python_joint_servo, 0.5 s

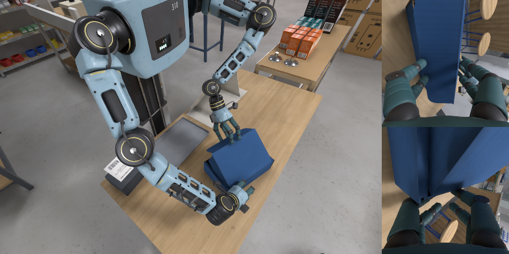R joints 34 25 -55 40 112 -50 -102, 517 -150 855, 20 72 -67, 18 65 74, 16, tips 19 -16 131, 19 16 131, -19 15 131, -19 -15 131. L joints 78 15 -130 114 14 -64 -70, 380 -16 968, 56 -27 -78, 71 -34 62, 63, tips 19 37 131, 19 -42 131, -19 -42 131, -19 36 131. Torso joints 902. Base. Camera 522 -482 1566, -39 54 -74, 84 53 -6
right.servo_j([0.593, 0.438, -0.955, 0.706, 1.962, -0.873, -1.784])
right.gripper.move(0.016)
right.move_thumb(0.019, -0.016, 0.131)
right.move_index(0.019, 0.016, 0.131)
right.move_middle(-0.019, 0.015, 0.131)
right.move_ring(-0.019, -0.015, 0.131)
left.servo_j([1.354, 0.253, -2.266, 1.985, 0.238, -1.120, -1.228])
left.gripper.move(0.063)
left.move_thumb(0.019, 0.037, 0.131)
left.move_index(0.019, -0.042, 0.131)
left.move_middle(-0.019, -0.042, 0.131)
left.move_ring(-0.019, 0.036, 0.131)
torso.move(0.902)
base.move(0.000, 0.000, 0.000)

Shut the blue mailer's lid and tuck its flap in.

right.servo_j([0.591, 0.437, -0.957, 0.709, 1.961, -0.872, -1.783])
right.gripper.move(0.018)
right.move_index(0.019, 0.019, 0.131)
right.move_middle(-0.019, 0.016, 0.131)
left.servo_j([1.426, 0.151, -2.216, 1.742, 0.790, -0.897, -1.559])
left.gripper.move(0.060)
left.move_thumb(0.019, 0.039, 0.131)
left.move_index(0.019, -0.037, 0.131)
left.move_middle(-0.019, -0.038, 0.131)
left.move_ring(-0.019, 0.039, 0.131)
